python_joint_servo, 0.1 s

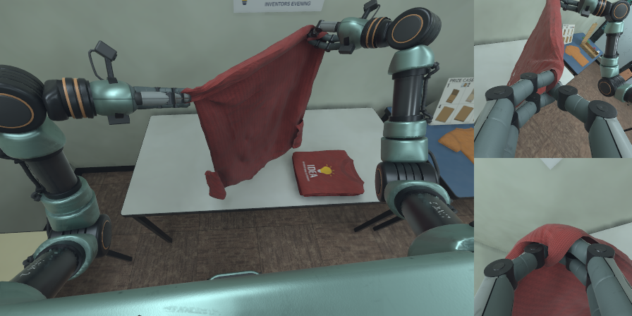R joints 44 31 95 59 -72 117, 707 -292 691, 81 47 -34, 15 -73 -66, 0, tips 0 -7 146, 12 2 147, -12 4 147. L joints 31 17 136 74 -93 113, 454 72 692, 39 -85 -35, -71 -52 47, 0, tips 0 3 145, 12 -7 147, -12 -3 146. Torso joints 938. Base. Head -6 54. Camera 126 -6 929, 58 -6 -81, -10 -100 0
right.servo_j([0.777, 0.536, 1.652, 1.038, -1.259, 2.036])
right.gripper.move(0.000)
right.move_thumb(0.000, -0.007, 0.146)
right.move_index(0.012, 0.002, 0.147)
right.move_middle(-0.012, 0.004, 0.147)
left.servo_j([0.545, 0.289, 2.374, 1.288, -1.632, 1.968])
left.gripper.move(0.000)
left.move_thumb(0.000, 0.003, 0.145)
left.move_index(0.012, -0.007, 0.147)
left.move_middle(-0.012, -0.003, 0.146)
torso.move(0.938)
base.move(0.000, 0.000, 0.000)
head.move(-0.099, 0.950)

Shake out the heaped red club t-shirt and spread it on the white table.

right.servo_j([0.778, 0.539, 1.650, 1.042, -1.258, 2.035])
right.move_thumb(0.000, 0.024, 0.125)
right.move_index(0.012, -0.023, 0.132)
right.move_middle(-0.012, -0.022, 0.132)
left.servo_j([0.546, 0.283, 2.374, 1.285, -1.636, 1.969])
left.move_thumb(0.000, -0.028, 0.124)
left.move_index(0.012, 0.019, 0.132)
left.move_middle(-0.012, 0.019, 0.132)
base.move(0.000, -0.036, 0.044)
